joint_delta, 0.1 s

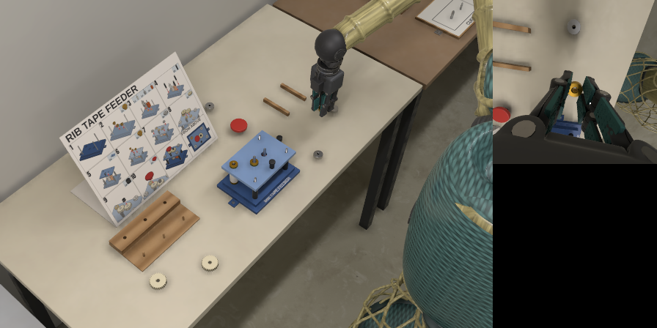R joints 140 58 37 130 -76 -70 -12, 556 -292 118, 0 -2 -100, -94 35 -1, 20. Torso joints 570. Base. Camera 154 985 1486, 28 -56 -78, -89 -46 0

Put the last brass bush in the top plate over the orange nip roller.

R473435546481537522532490 B500500500
